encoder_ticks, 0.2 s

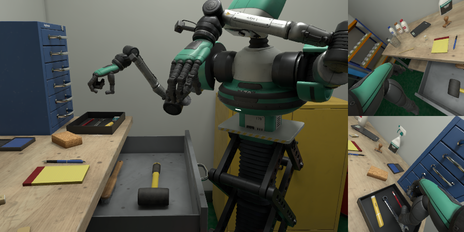R joints -14 41 68 129 55 -92 10, 329 -545 293, 19 -7 -98, 89 -42 20, 18, tips 17 23 107, 17 68 108, 7 43 74, -10 40 66, -21 39 60. L joints 112 25 -78 108 71 -98 79, 467 -10 372, 0 0 -100, -100 0 0, 96, tips 15 12 123, 21 -106 124, 4 -106 125, -13 -107 122, -28 -104 102. Torso joints 238. Camera 1034 411 493, -75 -61 -25, -63 78 0
1886,2517,2818,3520,2673,996,2160,18,17,23,107,17,68,108,7,43,74,-10,40,66,-21,39,60,3324,2337,1163,3278,2861,931,2950,96,15,12,123,21,-106,124,4,-106,125,-13,-107,122,-28,-104,102,238

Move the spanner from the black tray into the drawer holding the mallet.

1876,2542,2782,3509,2606,968,2253,12,16,25,105,18,62,105,7,43,73,-10,40,65,-21,39,58,3324,2337,1163,3278,2861,932,2950,96,15,12,123,21,-106,124,4,-106,125,-13,-107,122,-28,-104,102,238
